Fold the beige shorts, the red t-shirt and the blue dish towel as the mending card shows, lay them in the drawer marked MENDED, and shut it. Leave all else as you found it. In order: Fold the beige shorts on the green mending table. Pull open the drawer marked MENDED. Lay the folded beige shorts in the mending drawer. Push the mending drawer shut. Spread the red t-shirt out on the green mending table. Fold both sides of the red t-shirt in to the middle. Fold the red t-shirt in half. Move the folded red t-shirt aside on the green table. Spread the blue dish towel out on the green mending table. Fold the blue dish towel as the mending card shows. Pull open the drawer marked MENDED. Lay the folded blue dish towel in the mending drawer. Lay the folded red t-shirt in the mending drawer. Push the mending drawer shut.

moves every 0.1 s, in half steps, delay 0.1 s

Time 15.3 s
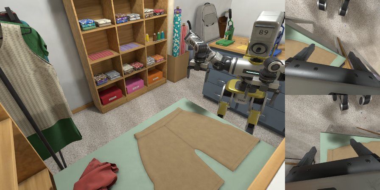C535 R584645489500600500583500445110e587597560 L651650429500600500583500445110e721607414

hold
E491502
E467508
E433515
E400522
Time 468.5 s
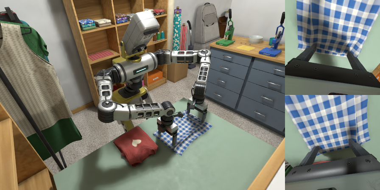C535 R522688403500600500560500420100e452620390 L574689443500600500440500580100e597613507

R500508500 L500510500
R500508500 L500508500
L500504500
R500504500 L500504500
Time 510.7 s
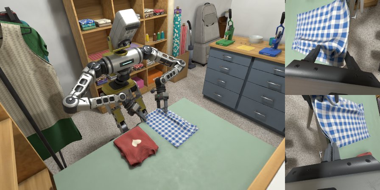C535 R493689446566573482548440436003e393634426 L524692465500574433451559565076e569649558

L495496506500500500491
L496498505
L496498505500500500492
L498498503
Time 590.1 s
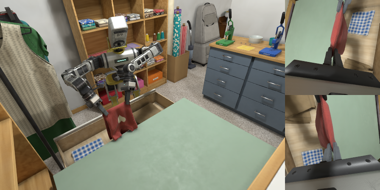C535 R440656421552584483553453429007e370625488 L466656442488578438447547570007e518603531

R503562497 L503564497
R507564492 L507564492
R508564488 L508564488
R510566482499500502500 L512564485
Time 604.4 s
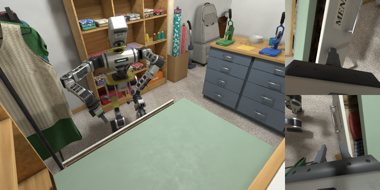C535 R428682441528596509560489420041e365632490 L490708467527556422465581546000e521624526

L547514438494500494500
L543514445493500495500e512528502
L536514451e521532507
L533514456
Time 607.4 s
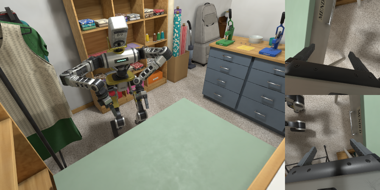C535 R438674454519598505560492421110e366626489 L490698484515577437453561563110e536613536

R511494517499500502500 L486476540510498508500
L495492513
hold
hold
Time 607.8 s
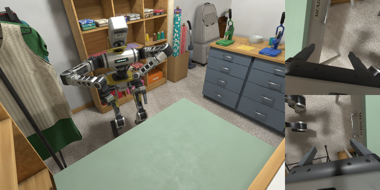C535 R440673457518598505560493421110e367626489 L487693491512581442450555567110e538608539

hold
hold
hold
L501502498
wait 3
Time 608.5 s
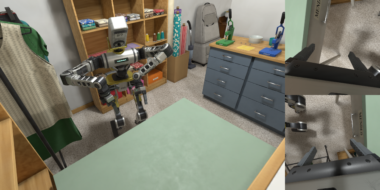C535 R440673457518598505560493421110e367626489 L488694491512581442450555567110e538608539

hold
hold
hold
hold
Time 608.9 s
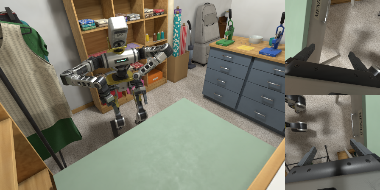C535 R440673457518598505560493421110e367626489 L487694491512581442450555567110e538608539

hold
hold
hold
hold
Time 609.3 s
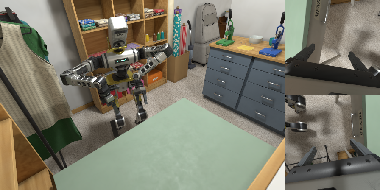C535 R440673457518598505560493421110e367626489 L487694491512581442450555567110e538608539

done
